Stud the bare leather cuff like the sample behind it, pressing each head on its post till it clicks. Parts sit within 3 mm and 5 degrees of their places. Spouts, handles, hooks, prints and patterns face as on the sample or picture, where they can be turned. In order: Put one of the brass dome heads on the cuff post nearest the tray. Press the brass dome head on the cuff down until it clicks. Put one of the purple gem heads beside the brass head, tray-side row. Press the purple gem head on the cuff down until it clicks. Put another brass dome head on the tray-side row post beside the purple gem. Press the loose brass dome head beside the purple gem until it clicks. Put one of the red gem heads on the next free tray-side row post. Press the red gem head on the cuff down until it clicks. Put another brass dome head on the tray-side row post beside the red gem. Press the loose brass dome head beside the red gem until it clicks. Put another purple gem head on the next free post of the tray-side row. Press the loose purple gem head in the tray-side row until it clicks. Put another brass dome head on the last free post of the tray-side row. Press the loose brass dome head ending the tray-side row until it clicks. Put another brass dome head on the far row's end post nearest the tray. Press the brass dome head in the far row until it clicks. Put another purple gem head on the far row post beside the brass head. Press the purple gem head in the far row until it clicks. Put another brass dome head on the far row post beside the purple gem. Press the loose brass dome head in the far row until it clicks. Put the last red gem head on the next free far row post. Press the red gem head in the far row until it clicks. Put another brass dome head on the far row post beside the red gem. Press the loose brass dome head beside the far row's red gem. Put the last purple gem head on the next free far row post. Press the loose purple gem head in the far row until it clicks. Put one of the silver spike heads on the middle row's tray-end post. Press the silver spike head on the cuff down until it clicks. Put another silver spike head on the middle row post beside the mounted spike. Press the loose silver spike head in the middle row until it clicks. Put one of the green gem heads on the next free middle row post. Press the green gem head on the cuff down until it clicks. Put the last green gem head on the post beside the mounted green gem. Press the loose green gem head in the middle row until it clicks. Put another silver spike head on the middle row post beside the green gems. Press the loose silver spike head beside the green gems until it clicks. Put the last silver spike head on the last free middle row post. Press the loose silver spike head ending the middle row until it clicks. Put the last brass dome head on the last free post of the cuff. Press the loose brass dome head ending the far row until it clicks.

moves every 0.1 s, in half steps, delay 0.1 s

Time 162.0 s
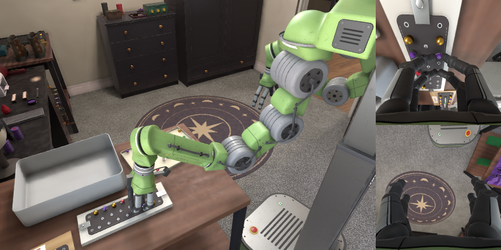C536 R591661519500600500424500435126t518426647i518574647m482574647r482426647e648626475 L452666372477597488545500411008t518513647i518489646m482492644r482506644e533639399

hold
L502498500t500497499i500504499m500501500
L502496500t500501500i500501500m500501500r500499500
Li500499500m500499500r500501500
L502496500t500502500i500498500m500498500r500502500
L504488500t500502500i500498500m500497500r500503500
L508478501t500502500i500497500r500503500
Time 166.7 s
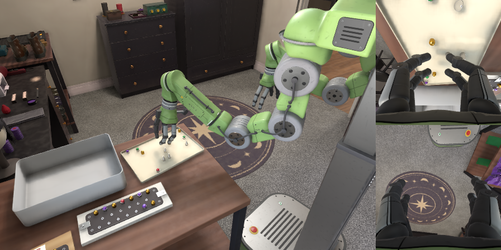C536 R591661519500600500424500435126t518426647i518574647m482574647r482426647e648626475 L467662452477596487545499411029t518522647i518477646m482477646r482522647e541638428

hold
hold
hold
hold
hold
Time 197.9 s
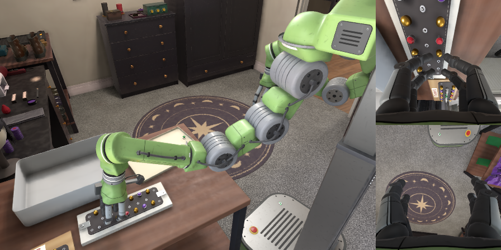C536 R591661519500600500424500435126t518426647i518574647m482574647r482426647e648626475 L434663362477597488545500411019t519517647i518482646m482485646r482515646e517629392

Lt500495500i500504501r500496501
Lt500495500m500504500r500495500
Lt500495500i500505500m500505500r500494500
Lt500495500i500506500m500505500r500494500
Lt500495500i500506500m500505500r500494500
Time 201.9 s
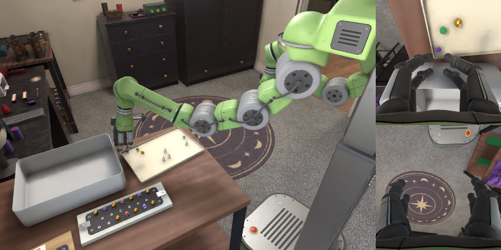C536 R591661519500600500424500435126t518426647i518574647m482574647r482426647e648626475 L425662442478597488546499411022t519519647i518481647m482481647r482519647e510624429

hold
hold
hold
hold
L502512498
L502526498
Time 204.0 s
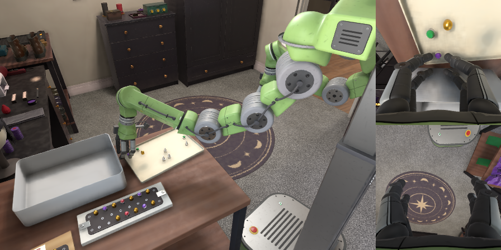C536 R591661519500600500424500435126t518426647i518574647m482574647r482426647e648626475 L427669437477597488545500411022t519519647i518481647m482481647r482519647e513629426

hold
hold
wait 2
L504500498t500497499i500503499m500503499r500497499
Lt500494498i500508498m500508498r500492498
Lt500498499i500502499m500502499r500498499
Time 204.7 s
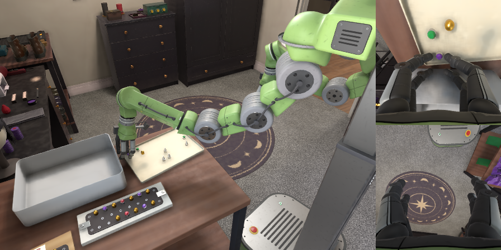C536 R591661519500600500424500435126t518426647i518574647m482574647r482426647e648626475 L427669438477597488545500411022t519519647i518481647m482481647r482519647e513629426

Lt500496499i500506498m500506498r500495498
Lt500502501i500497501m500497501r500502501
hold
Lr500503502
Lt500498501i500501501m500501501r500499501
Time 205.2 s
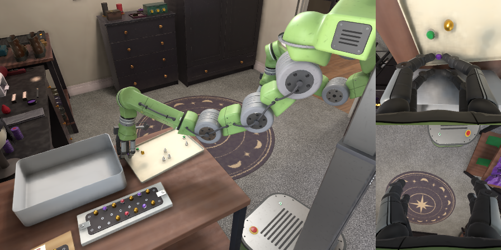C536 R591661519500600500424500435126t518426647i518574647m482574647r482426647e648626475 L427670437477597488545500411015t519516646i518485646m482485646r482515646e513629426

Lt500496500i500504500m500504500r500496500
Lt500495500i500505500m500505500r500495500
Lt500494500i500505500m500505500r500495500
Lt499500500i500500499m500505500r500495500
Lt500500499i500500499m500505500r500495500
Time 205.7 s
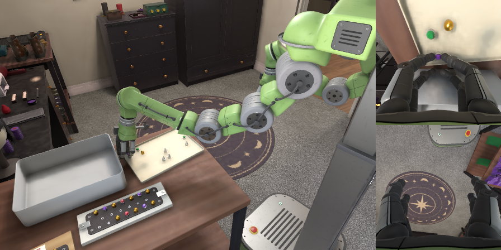C536 R591661519500600500424500435126t518426647i518574647m482574647r482426647e648626475 L427670437477597488545500411011t519513647i518486647m482487646r482512647e513629426

Lt500501499m500505500r500495500
Lm500505500r500495500
Lt500496499i500505499m500503498r500496498
Lt500493498i500509497m500507496r500493496
hold
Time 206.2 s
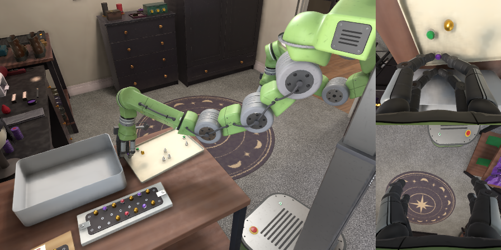C536 R591661519500600500424500435126t518426647i518574647m482574647r482426647e648626475 L427670437477597488545500411012t518513647i518485646m482493647r482507647e513629426

L502488500t500494498m500507497r500493497
L504476498
L513460489
L522452476i500509497
L536466452
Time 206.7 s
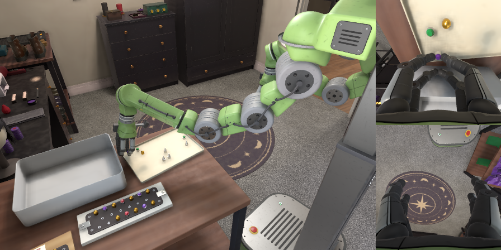C536 R591661519500600500424500435126t518426647i518574647m482574647r482426647e648626475 L428665437477597489545500411009t518511646i518487646m482494646r482506646e514628426

L549484427
L554494416
L552496415
L550496415
L548496415
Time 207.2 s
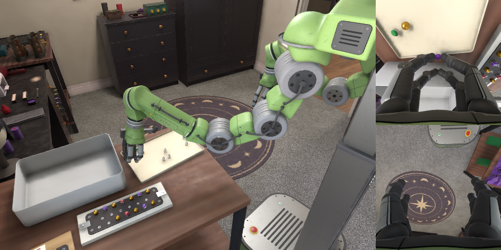C536 R591661519500600500424500435126t518426647i518574647m482574647r482426647e648626475 L440660419476596489545501411009t518511647i518487646m482494646r482506646e523634417

L544494411
L539492410
L521490408
L499492408
L471494412
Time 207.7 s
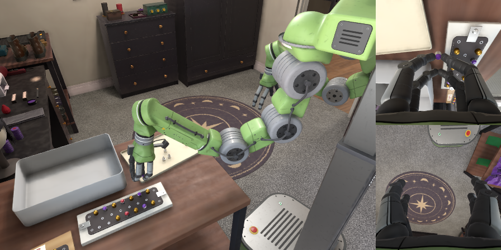C536 R591661519500600500424500435126t518426647i518574647m482574647r482426647e648626475 L450659397476597489545501411009t518511647i518487646m482494646r482506646e531637407

L452496420
L442498423
L441498425
L441496425
L445496427
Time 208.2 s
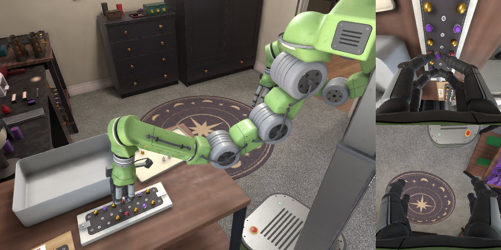C536 R591661519500600500424500435126t518426647i518574647m482574647r482426647e648626475 L439659374478597489545500411009t518511647i518487646m482494646r482506646e519631397

L454504442
L468508461
L484506481
hold
hold
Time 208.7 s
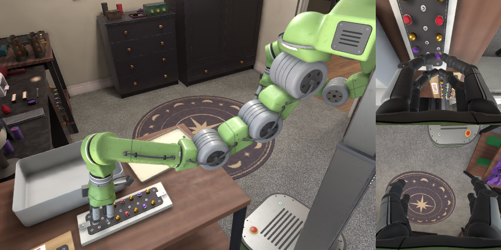C536 R591661519500600500424500435126t518426647i518574647m482574647r482426647e648626475 L427660359478597489545500411009t518511647i518487646m482494646r482506646e511623389

hold
hold
L502514500
L504528500
L504526500
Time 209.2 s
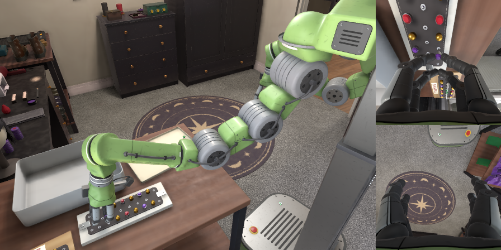C536 R591661519500600500424500435126t518426647i518574647m482574647r482426647e648626475 L427661358477597488545500411009t518511647i518487646m482494646r482506646e511624390

L502516500
L502506500
hold
hold
hold
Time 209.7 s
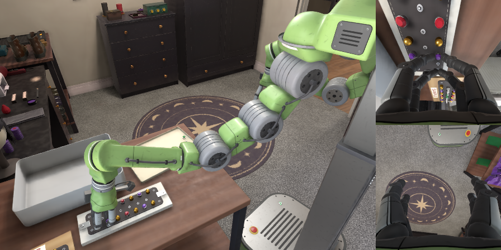C536 R591661519500600500424500435126t518426647i518574647m482574647r482426647e648626475 L427666358477597488545500411009t518511647i518487646m482494646r482506646e512625390

hold
Lt500497499i500504499m500503499r500497499
L502496500t500499500i500501500m500501500r500499500
Lt500501500i500499500m500499500r500501500
L502496500t500502500i500498500m500498500r500502500
L504488500t500502500i500498500m500498500r500502500
L504478502t500503500i500497500m500497500r500503500
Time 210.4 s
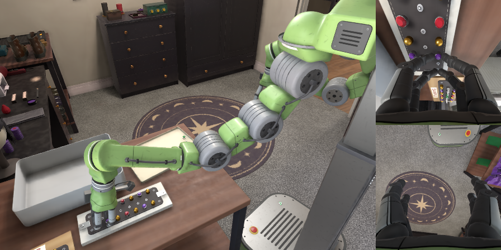C536 R591661519500600500424500435126t518426647i518574647m482574647r482426647e648626475 L427666358477597488545500411012t518513647i518485647m482492646r482507646e512625390

L502482502t500503500i500497500m500493500r500508500
Li500499500m500493500r500508500
Lm500494500
hold
Lt500496500i500503500m500503500r500497500
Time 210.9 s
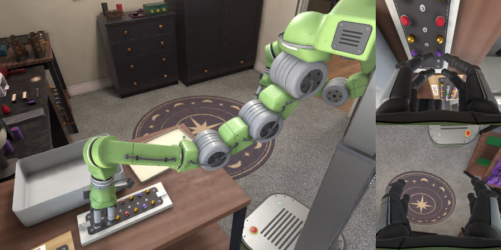C536 R591661519500600500424500435126t518426647i518574647m482574647r482426647e648626475 L427663359477597488545500411018t518517647i518483647m482485646r482515646e511624390

Lt500494500i500505500r500495500
Lt500494500i500505500m500504500
Lt500494500i500506500m500504500r500495500
Lt500494500i500506500m500504500r500495500
Lt500494500i500506500m500504500r500495500
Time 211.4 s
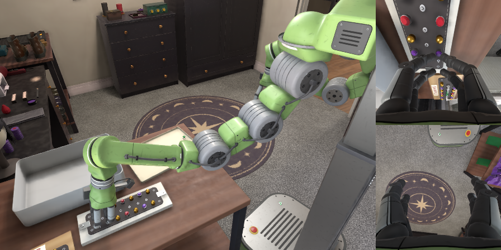C536 R591661519500600500424500435126t518426647i518574647m482574647r482426647e648626475 L427663359477597488545500411006t518510647i518488647m482488646r482511647e511624390

L502500500i500506500m500505500r500495500
L502514500m500505500r500496500
L504532500t500497499i500503499m500501500r500499500
L504548500t500492496i500511495m500508496r500491496
L504562502i500511495
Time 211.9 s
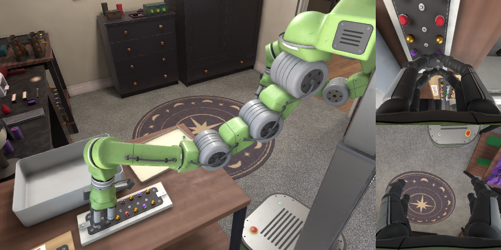C536 R591661519500600500424500435126t518426647i518574647m482574647r482426647e648626475 L427663358476596488545500411000t518505647i518492648m482493647r482506647e512625390

L502562502
L502562502
hold
hold
L500522504t501496499i500510497m500505498r500494497
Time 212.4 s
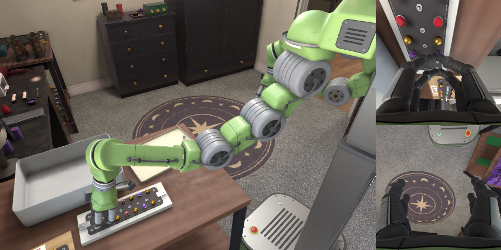C536 R592661519499600500424499435126t518426647i518574647m482574647r482426647e648626475 L427664358475596488545500411000t517503645i518490647m482493646r482505647e511625389

L503488506t500499500i500504499m500502499r500498499
L507470513t500500499i500499500m500499500r500501500
L520458524t500501499i500497500m500499500r500502500
L545468546t501508500i500492500m500493500r500509500
L560484564t501513501i500490500m500489500r500512500
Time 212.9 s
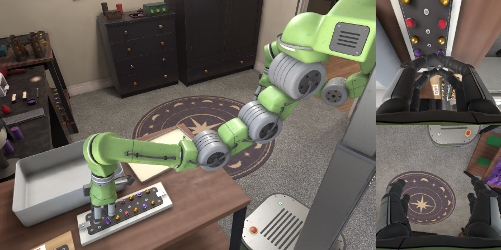C536 R590661519500600500424500435126t518426647i518574647m482574647r482426647e647626475 L428660361477597489545500411000t517505645i518489647m482492646r482507647e512625391

L563496574t501512502i500493500
L559500575
L559502573
L559500575t500501500
L554500579t500501500
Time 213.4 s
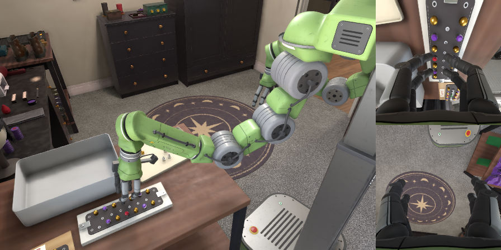C536 R591661519500600500424500435126t518426647i518574647m482574647r482426647e648626475 L442658378476596488545500411021t518518647i518481647m482482646r482518647e525635401

L544500584
L537504587e534504535
L533510589
L533512589
L533512589
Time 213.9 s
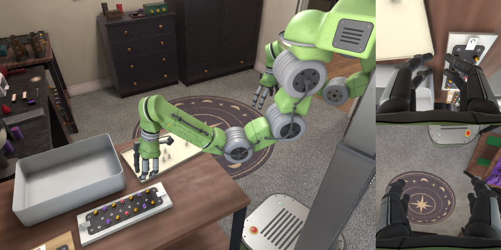C536 R591661519500600500424500435126t518426647i518574647m482574647r482426647e648626475 L455659403476596488545500411022t518519647i518481647m482481646r482519647e536638411

L533506589
L532504585
L527504570
L519508548
L510506523
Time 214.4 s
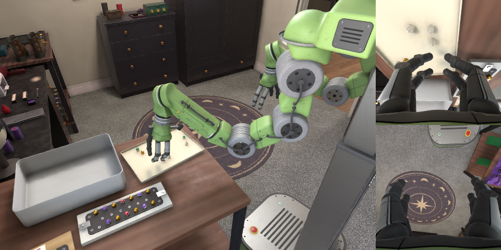C536 R591661519500600500424500435126t518426647i518574647m482574647r482426647e648626475 L462662425477596488545500411022t518519647i518481647m482481646r482519647e541640418

hold
hold
L502498500
hold
hold
hold
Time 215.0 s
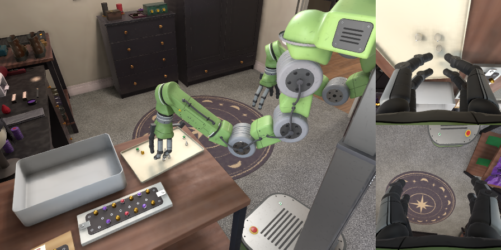C536 R591661519500600500424500435126t518426647i518574647m482574647r482426647e648626475 L463663430477597488545500411022t518519647i518481647m482481646r482519647e542641419

L500522498
L500544498
L502536498
L502514500
hold
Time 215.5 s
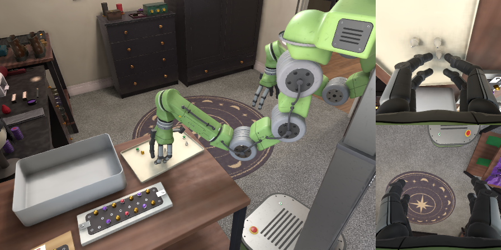C536 R591661519500600500424500435126t518426647i518574647m482574647r482426647e648626475 L463669430477597488545500411022t518519647i518481647m482481646r482519647e543644419

hold
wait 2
Lt500495500i500506500m500505500r500495500
hold
Lt500495500i500506500r500495500
Lt500495500i500506500m500505500r500494500
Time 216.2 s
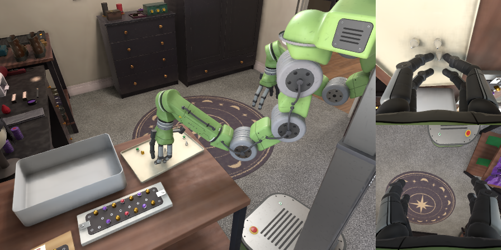C536 R591661519500600500424500435126t518426647i518574647m482574647r482426647e648626475 L463670430477597488545500411017t518516647i518483647m482483646r482517647e544645419

Lt500495500i500506500m500505500r500494500
Lt500500499i500501499m500505500r500494500
Lm500505500r500494500
Lt500500499m500505500r500495500
Lm500505500
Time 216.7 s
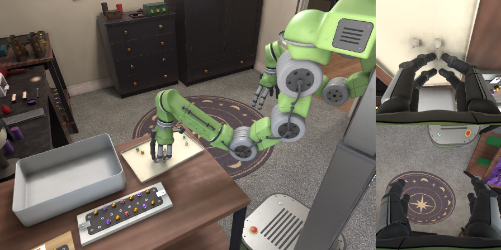C536 R591661519500600500424500435126t518426647i518574647m482574647r482426647e648626475 L463669430477597488545500411011t518513647i518487648m482490647r482509647e544645419

Lt500498499i500505498m500503498r500496498
Lt500497499i500507498m500504498r500495497
hold
L502494500t500496499m500504498r500495498
L502486500
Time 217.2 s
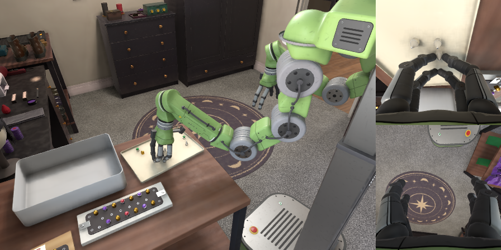C536 R591661519500600500424500435126t518426647i518574647m482574647r482426647e648626475 L463669430477597488545500411009t518514646i518489646m482493646r482505646e544645419

L499472492
L498458480
L494460456
L487476427
L481488407
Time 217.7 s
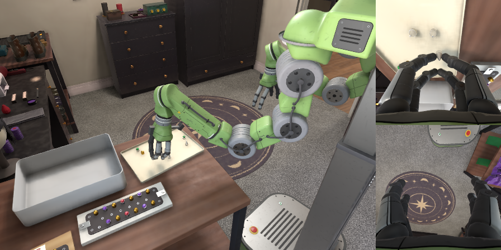C536 R591661519500600500424500435126t518426647i518574647m482574647r482426647e648626475 L462662425477597489545500411008t518513647i518489647m482493646r482505647e542641418

L479490404
L481488403
L481484405
L481488405t500495498m500505498r500494497
L481492403i500506498m500506498
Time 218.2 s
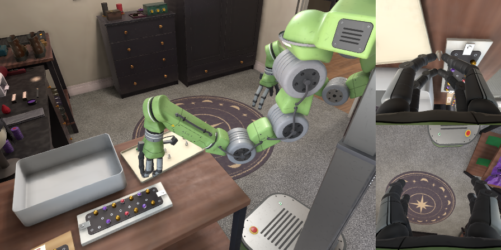C536 R591661519500600500424500435126t518426647i518574647m482574647r482426647e648626475 L457659399477597489545501411008t518513647i518489647m482493646r482505647e537639409

L486500415
L490506437t500495498i500507497m500507497r500493497
L494508462i500508497
L499502486t500494498m500508497r500492497
hold
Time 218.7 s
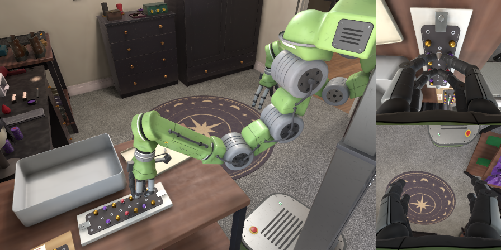C536 R591661519500600500424500435126t518426647i518574647m482574647r482426647e648626475 L453660379477597489545500411008t518512646i518489646m482493646r482505646e532637401

hold
Li500508497r500492496
hold
hold
L502512500
L500526498
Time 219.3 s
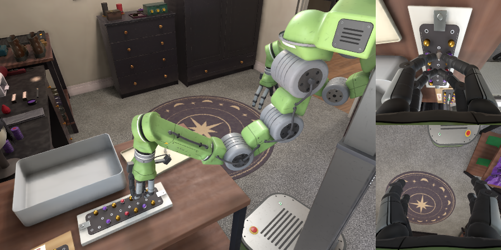C536 R591661519500600500424500435126t518426647i518574647m482574647r482426647e648626475 L453660379477597488545500411007t518512646i518489646m482493646r482505646e533638401

L500526498
L502516500
L502506500
hold
hold
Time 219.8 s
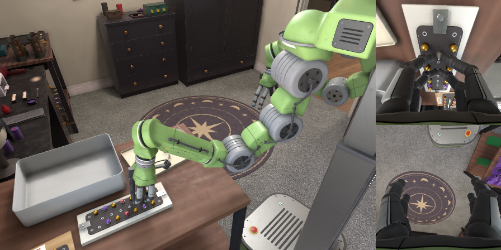C536 R591661519500600500424500435126t518426647i518574647m482574647r482426647e648626475 L452665379477597488545500411006t518512646i518489646m482493646r482505646e534640402

hold
hold
Lt500497499i500504499m500504498r500496498
Lt500500501i500501500m500501500r500499500
Lt500501500i500499500m500499500r500501500
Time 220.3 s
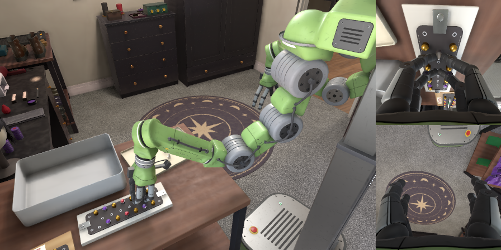C536 R591661519500600500424500435126t518426647i518574647m482574647r482426647e648626475 L452665379477597488545500411006t518512646i518489646m482493646r482505646e534640402

L504498500t500502500i500498500m500498500r500502500
L506490501t500502500i500498500m500498500
L506482501t500503500i500497500m500497500r500503500
L504484502t500504500i500496500m500493500r500509500
Lt500502500m500493500r500509500
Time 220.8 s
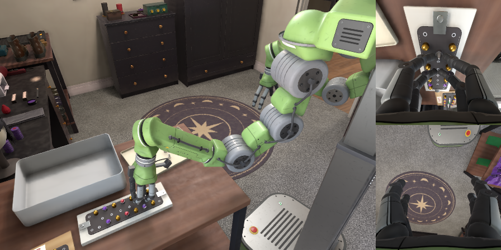C536 R591661519500600500424500435126t518426647i518574647m482574647r482426647e648626475 L453664379477597489545500411012t518514647i518487647m482490647r482507647e534639402

hold
hold
Lt500497500i500503500m500503500r500497500
Lt500495500i500505500m500505500r500495500
Lt500495500i500505500m500505500
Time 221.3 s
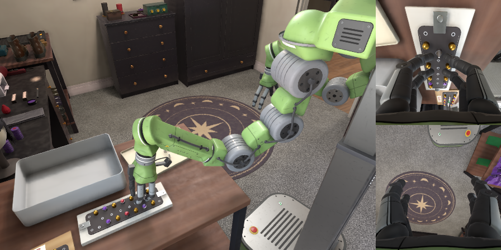C536 R591661519500600500424500435126t518426647i518574647m482574647r482426647e648626475 L453663379477597488545500411016t518516647i518484647m482484647r482516647e534639402

Lt500495500i500506500m500505500r500495500
Lt500495500i500506500m500505500r500495500
Lt500495500i500506500m500505500r500495500
L504500500t500499500i500501500m500505500r500495500
L504512500t500495497i500509496m500507497r500493497
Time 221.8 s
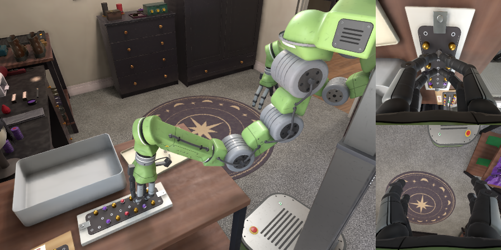C536 R591661519500600500424500435126t518426647i518574647m482574647r482426647e648626475 L453663379477597488545500411002t518509647i518491647m482492647r482508647e533639402

L502528500t500485492i500522488m500519489r500481489
L502538500t500477486i500533479m500530479r500470479
L504548500t500475486i500535477m500532478r500468478
L504548500
hold
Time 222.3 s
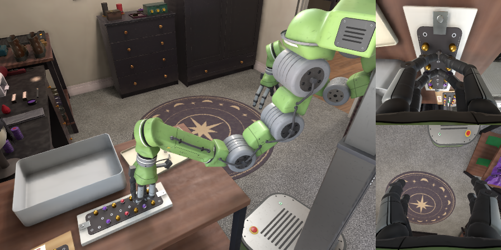C536 R592661519499600500424499435126t518426647i518574647m482574647r482426647e648626475 L453664379475596488545501411000t518508645i518492645m482495645r482505645e534640402

hold
L502524500t501478489i500532482m500528482r500472482
L502502500t501482492i500527487m500522487r500478487
L502494502t501486493i500523489m500518490r500482490
L502490502t500488494i500519491m500515492r500485492
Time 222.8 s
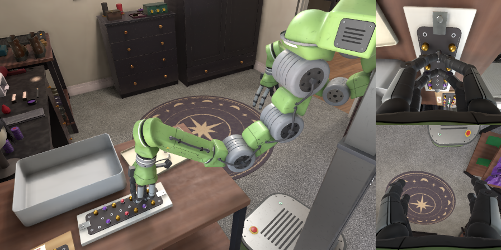C536 R591661519500600500424500435126t518426647i518574647m482574647r482426647e648626475 L453664379477597489545501411000t518508646i518492646m482495645r482505645e533640401

L504488502t500489495i500516493m500513494r500487494
Lt500490495i500514493m500511494r500489494
Lt500491496i500513494m500510495r500490495
Lr500491495
Li500511495m500509496r500491496
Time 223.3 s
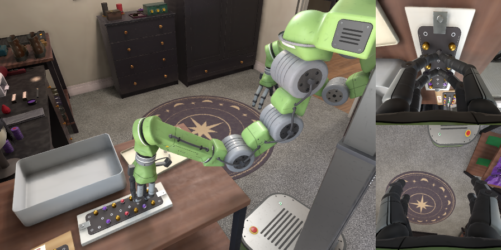C536 R591661519500600500424500435126t518426647i518574647m482574647r482426647e648626475 L453663379477597488545500411000t518508646i518493646m482494645r482505645e534639402

hold
Lt500492497i500510496r500492497
Lm500508497
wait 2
Lt500496498i500505498m500504498r500496498
L502496500t500500499i500500499m500500499r500501500
Lt500501500i500499500m500499500
L504494500t500502500i500498500m500499500r500502500
L504488500t500502500i500498500m500498500r500502500
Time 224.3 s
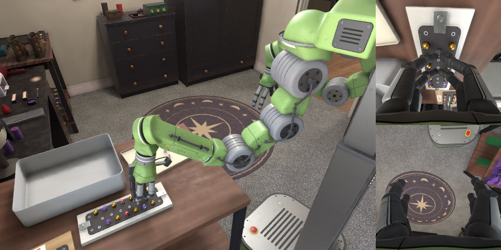C536 R591661519500600500424500435126t518426647i518574647m482574647r482426647e648626475 L453662379477597488545500411002t518509647i518492646m482493646r482507646e533639402

L502482502t500503500i500496500m500497500r500503500
L505480512500498500500t500508500i500491500m500491500r500509500
L509482529500494500500i500491500m500490500r500509500
L514488559500494500500m500492501r500508501
L520496584500494500500t500502500
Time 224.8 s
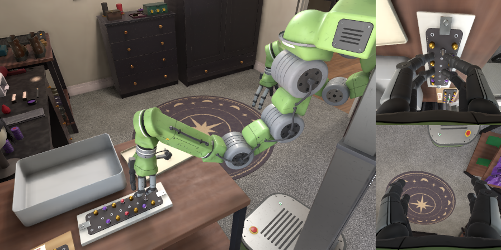C536 R591661519500600500424500435126t518426647i518574647m482574647r482426647e648626475 L454659382477597488547500412016t518517647i518484646m482486646r482514646e533638403

L522504598500494500500
L522508600500494500500m500499500r500501500
L522506598500494500500
L521506596
L521504596502496500500
